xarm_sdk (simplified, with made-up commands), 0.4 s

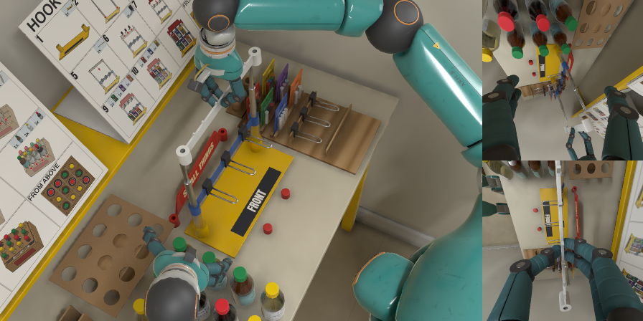R 562 -181 375, 6 1 -100, 100 -1 6, 0, tips 0 -8 145, 12 7 146, -12 7 146. L 481 94 304, 36 -54 -76, 93 12 35, 126, tips 0 75 145, 12 -74 147, -12 -74 147. Base. Camera 168 352 1208, 30 -44 -85, -88 -48 -6
right.set_servo_cartesian([561.8, -180.7, 374.8, 176.6, -0.6, 89.6])
right.set_gripper_position(0)
right.move_thumb(0.0, -8.4, 144.5)
right.move_index(11.5, 6.9, 146.1)
right.move_middle(-11.5, 6.7, 146.2)
left.set_servo_cartesian([481.5, 94.3, 303.9, 155.2, 32.8, 83.4])
left.set_gripper_position(850)
left.move_thumb(0.0, 75.1, 145.4)
left.move_index(11.5, -74.0, 146.6)
left.move_middle(-11.5, -74.0, 146.6)
base.move(0.0, 0.0, 0.0)

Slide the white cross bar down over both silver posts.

right.set_servo_cartesian([574.0, -182.5, 370.7, 176.2, -0.3, 89.6])
right.move_thumb(0.0, 10.8, 134.0)
right.move_index(11.5, -8.1, 139.1)
right.move_middle(-11.5, -8.1, 138.4)
left.set_servo_cartesian([481.3, 94.4, 302.7, 155.4, 32.9, 83.5])
